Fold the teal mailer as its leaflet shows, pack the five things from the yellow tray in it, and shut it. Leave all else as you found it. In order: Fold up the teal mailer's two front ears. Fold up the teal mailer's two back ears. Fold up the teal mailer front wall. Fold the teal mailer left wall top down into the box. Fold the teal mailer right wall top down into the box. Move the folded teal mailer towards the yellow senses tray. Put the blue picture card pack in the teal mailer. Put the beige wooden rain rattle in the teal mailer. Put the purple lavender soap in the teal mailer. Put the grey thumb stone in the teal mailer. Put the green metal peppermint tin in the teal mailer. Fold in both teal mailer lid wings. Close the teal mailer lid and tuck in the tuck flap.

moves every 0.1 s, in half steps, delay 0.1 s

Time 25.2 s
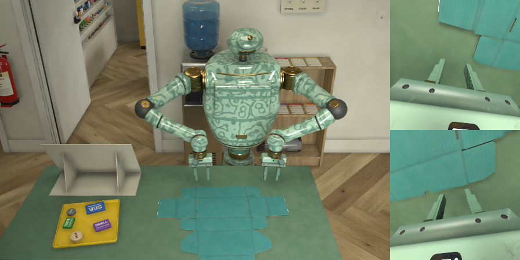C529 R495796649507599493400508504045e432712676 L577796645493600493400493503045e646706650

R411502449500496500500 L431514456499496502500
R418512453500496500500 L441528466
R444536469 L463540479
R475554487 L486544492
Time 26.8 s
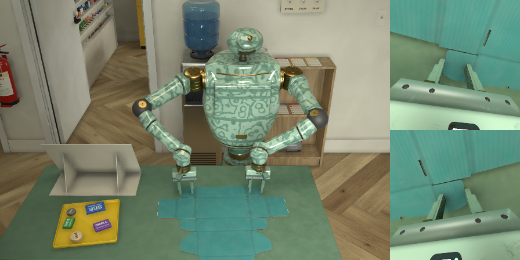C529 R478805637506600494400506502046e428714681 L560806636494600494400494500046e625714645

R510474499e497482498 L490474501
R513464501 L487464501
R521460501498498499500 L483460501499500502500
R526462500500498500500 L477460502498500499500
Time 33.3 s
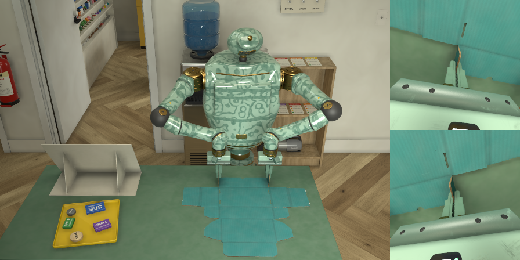C529 R518798657501600493400501506002e451715660 L578798653499600493400499505002e640706648

hold
R497500501501500503528 L503500499501500498528
R497498493499500502500 L504498490
R498492458494500501500 L502494456496500500500
R494488419490500501506 L497488418491500499506
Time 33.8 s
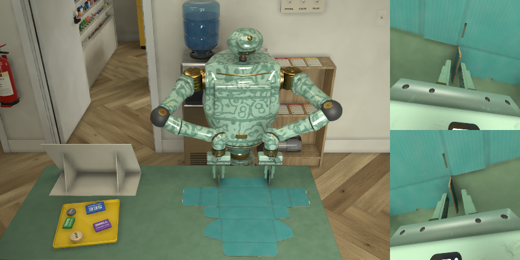C529 R518798656500600493400501505030e451714660 L578798652499600493400500505030e640706648

R488488398490500501500 L499486396488500500500
R482488397491500499500 L505488394489500503500
R474492399492500497500 L515494396492500505500
R465496402492500497506 L524496397492500505505
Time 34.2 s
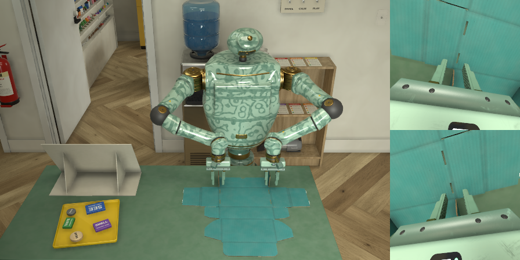C529 R515795638500599487400501505036e451712660 L579796634499599487400500505036e641704648

R459500403492500495500 L529498400492500505500
R458500405492500495500 L529500400493500507500
R459504408493500496500 L529504400493500507500e502510501
R462510410493500496503 L529510405494500506504
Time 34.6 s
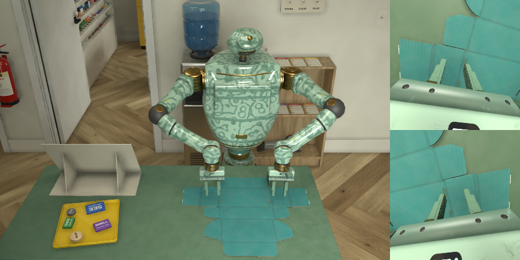C529 R507795615504598482400505505042e449713661 L585796610494598482400495505041e643705649

R474534436 L520532435495500504500
R485554467497500498500e520528498 L510552466
R496550491 L502550489497500501500
R500534500 L501534498
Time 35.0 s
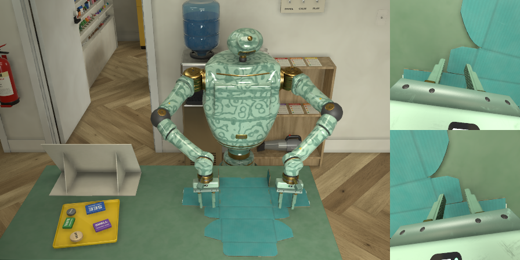C529 R502802604506598480400507505045e452717660 L588802598492598481400493505045e641710648

L501516503
R501506503
hold
hold
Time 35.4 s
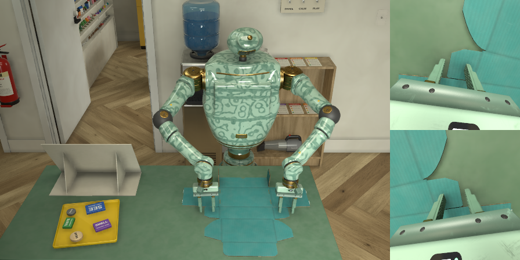C529 R502805603505598479400507505045e454719660 L589805598492598479400493505045e639713648

R514504500 L486504503
R525500497 L476502504
R524500496 L475502506
L486500503
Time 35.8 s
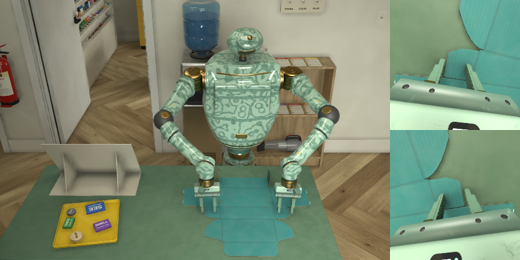C529 R505805603505598479400507505045e456719659 L586805598493598480400494505046e637713648

R504494500 L491494504
R506488501 L491488504
R510474499 L489474503
R513464501 L486464503
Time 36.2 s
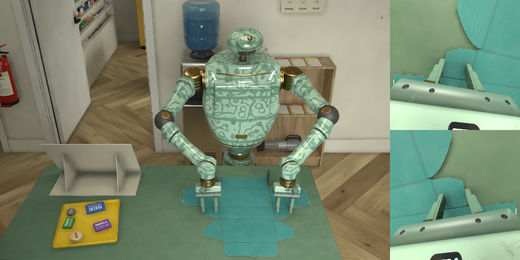C529 R505804603505598479400506505046e456719659 L586805598493598480400494505046e638712648

R521460501 L479460503500500500500
R525462502500500500500 L473462505
R532464499501500503500 L468466506501500498500
R533468500 L466468505
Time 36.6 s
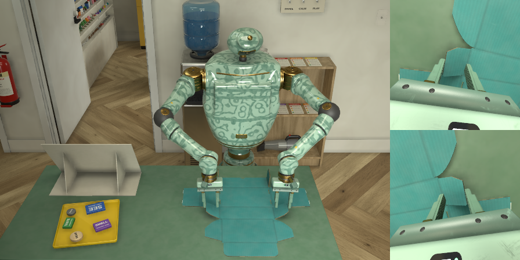C529 R507797603504598479400505506046e455715658 L584797598495598479400496505046e638708647

R521474501500500488500 L479474503500500512500
R501482503499500476500 L499482502501500524500
R469506504498500466500 L533504500502500534500
R447528505497500463500 L555528499501500536500
